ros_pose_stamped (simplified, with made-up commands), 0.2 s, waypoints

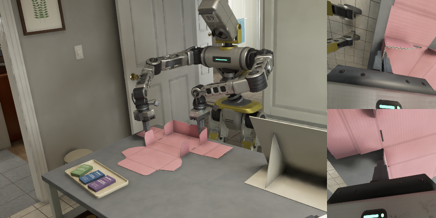R 575 -152 920, 0 13 -99, -2 99 13, 0. L 392 51 910, 1 0 -100, 100 3 1, 3. Base. Camera 1630 1032 1561, -67 -67 -31, -68 72 -9
right_pose: {position: {x: 0.5749, y: -0.1525, z: 0.9202}, orientation: {x: 0.012, y: -0.998, z: -0.065, w: 0.001}}
right_gripper: {position: 0.0000}
left_pose: {position: {x: 0.3917, y: 0.0509, z: 0.9105}, orientation: {x: 0.698, y: 0.716, z: 0.000, w: 0.003}}
left_gripper: {position: 0.0026}
base: {forward: 0.0000, left: 0.0000, turn_left: 0.000}

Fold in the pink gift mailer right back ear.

right_pose: {position: {x: 0.5745, y: -0.1203, z: 0.9213}, orientation: {x: 0.012, y: -1.000, z: -0.006, w: 0.001}}
right_gripper: {position: 0.0003}
left_pose: {position: {x: 0.3915, y: 0.0510, z: 0.9099}, orientation: {x: 0.699, y: 0.715, z: 0.000, w: 0.002}}
left_gripper: {position: 0.0000}
base: {forward: 0.0001, left: -0.0001, turn_left: 0.000}
